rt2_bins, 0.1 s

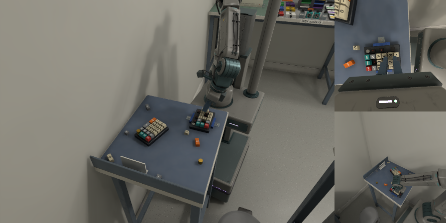R 338 26 913, 5 -31 -95, -99 -14 0, 14. Base. Camera 1063 278 1563, -63 -40 -66, -50 86 -4

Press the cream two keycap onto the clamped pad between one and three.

0 127 129 123 128 128 128 255 128 128 128
